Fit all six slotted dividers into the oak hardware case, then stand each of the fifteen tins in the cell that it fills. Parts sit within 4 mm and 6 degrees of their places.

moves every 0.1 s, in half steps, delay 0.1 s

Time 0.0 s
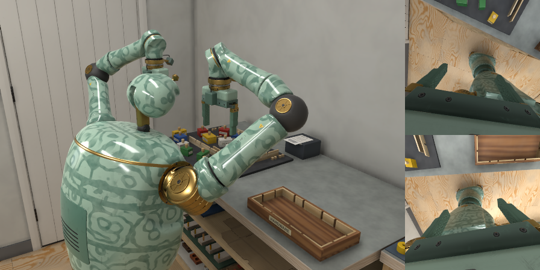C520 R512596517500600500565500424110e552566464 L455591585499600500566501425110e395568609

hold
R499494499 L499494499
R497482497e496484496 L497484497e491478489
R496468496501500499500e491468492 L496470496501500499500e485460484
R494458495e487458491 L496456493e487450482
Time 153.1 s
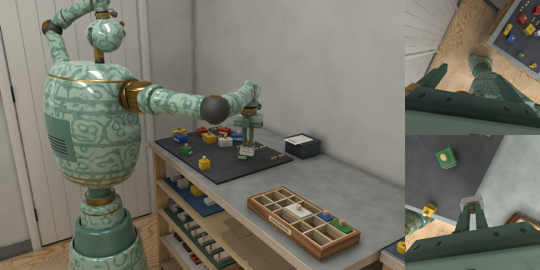C520 R547639588500600501591501459013e507583527 L386552692506600507578500437110e319531700

R564498387499538499500
R558498388499540499500
R554500383499540499500e481510479 Le501500501
R549500379499540499500e485512484
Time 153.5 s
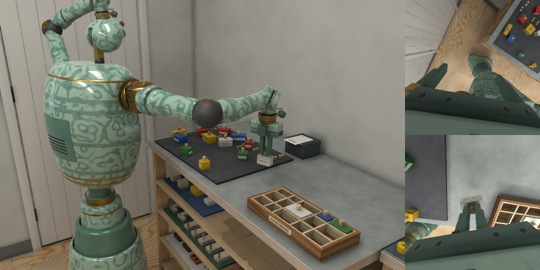C520 R562639560500600501573501431013e502585521 L386552692506600507578500437110e319532700

R544502382499538499500
R534514395499534499500
R527526416497526497500
R514534450497516497500
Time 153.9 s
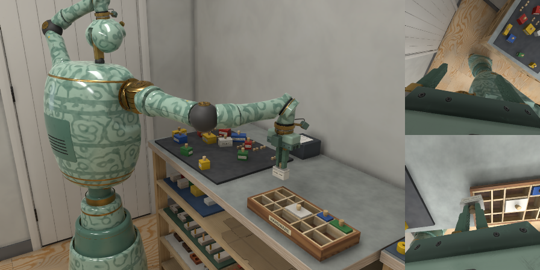C520 R569641540499600501555501416013e500586519 L386552692506600507578500437110e319532700

R505536483
R501522499
R500506500
hold
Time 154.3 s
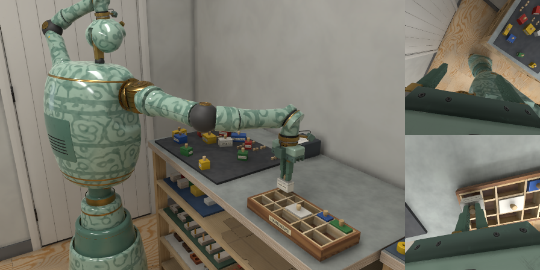C520 R570647536500600500551500414013e500586519 L386552692506600507578500437110e319532700

hold
R500500500
R501504501
R500508503
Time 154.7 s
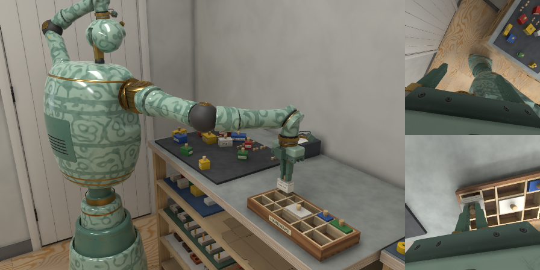C520 R570648536500600500551500414013e501586519 L386552692506600507578500437110e319532700

R500508503
R500508503
R500510500
R500510500
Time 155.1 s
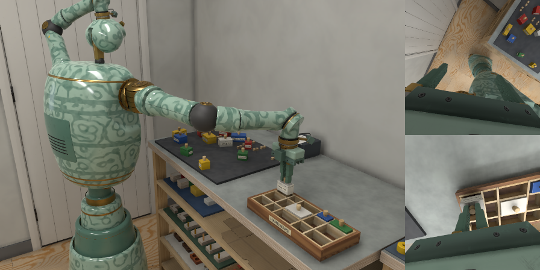C520 R571650536500600500551500414013e501586520 L386552692506600507578500437110e319532700

R500510500
R500510500
R500510500
R500510500
